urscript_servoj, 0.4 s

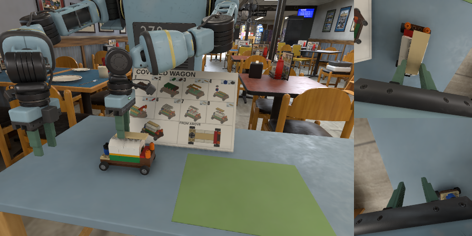R joints 84 29 -85 61 -104 76 -54, 583 -250 113, 1 -1 -100, -100 5 -1, 40. L joints 87 -4 -96 62 -105 77 -25, 483 -68 122, 1 0 -100, 100 -5 1, 31. Torso joints 486. Base. Camera 1044 137 401, -92 -7 -37, -9 100 2
servoj([1.4679, 0.5023, -1.4903, 1.0648, -1.8176, 1.3313, -0.9444]) # right
rq_move(163) # right
servoj([1.5183, -0.0696, -1.6723, 1.0788, -1.8275, 1.3486, -0.4322]) # left
rq_move(184) # left
set_torso([0.486])
set_base([0.000, 0.000, 0.0000])

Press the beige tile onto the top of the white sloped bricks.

servoj([1.4672, 0.5019, -1.4903, 1.0632, -1.8173, 1.3306, -0.9457]) # right
servoj([1.5117, -0.0419, -1.6804, 1.1331, -1.8398, 1.3450, -0.3884]) # left
rq_move(253) # left
